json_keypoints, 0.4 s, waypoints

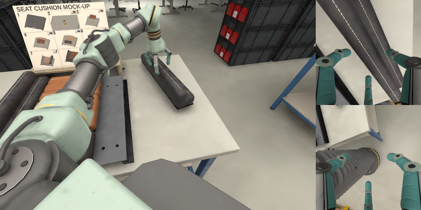R 402 -242 216, 0 47 -88, 0 -88 -47, 100, tips 0 -58 147, 50 29 147, -50 29 147. L 646 413 126, 11 -7 -99, 84 -52 13, 94, tips 0 55 146, 47 -27 146, -47 -27 146. Base. Head 34 46. Camera 93 45 519, 58 39 -72, 56 -83 0
{"right": {"points": [402.0, -298.4, 321.6, 402.4, -189.3, 243.6, 402.3, -294.9, 187.5], "thumb": [0.0, -58.0, 146.8], "index": [50.0, 28.9, 146.9], "middle": [-50.0, 28.7, 146.8]}, "left": {"points": [632.4, 421.7, 244.9, 693.9, 383.6, 133.5, 598.3, 443.2, 118.4], "thumb": [0.0, 55.2, 146.4], "index": [47.5, -27.3, 146.5], "middle": [-47.2, -27.3, 146.4]}, "base": [0.0, 0.0, 0.000], "head": [0.592, 0.800]}

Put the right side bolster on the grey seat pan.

{"right": {"points": [402.5, -298.7, 321.5, 402.6, -189.6, 243.3, 402.5, -295.7, 187.4], "thumb": [0.0, -58.2, 146.8], "index": [50.4, 28.5, 147.0], "middle": [-51.0, 28.8, 146.7]}, "left": {"points": [632.0, 422.7, 211.8, 694.0, 385.1, 100.4, 597.3, 444.1, 85.3], "thumb": [0.0, 55.3, 146.4], "index": [47.8, -27.4, 146.5], "middle": [-47.4, -28.0, 146.3]}, "base": [0.1, -0.1, 0.000], "head": [0.589, 0.800]}
